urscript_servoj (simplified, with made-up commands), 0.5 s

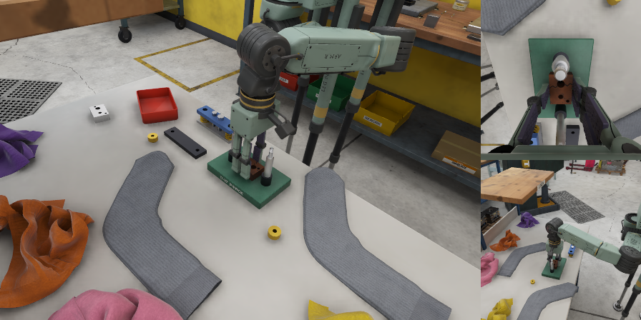R joints -92 102 80 102 76 97 -109, 606 307 45, 0 0 -100, 99 10 0, 38. Torso joints 540. Base. Camera 959 652 480, -52 -55 -66, -77 64 7
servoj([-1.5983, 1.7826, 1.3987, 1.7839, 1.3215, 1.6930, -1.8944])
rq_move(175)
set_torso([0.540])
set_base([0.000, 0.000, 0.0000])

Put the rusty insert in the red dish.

servoj([-1.5966, 1.7970, 1.3821, 1.7719, 1.3052, 1.7073, -1.8905])
rq_move(197)
set_base([0.000, 0.000, 0.0001])
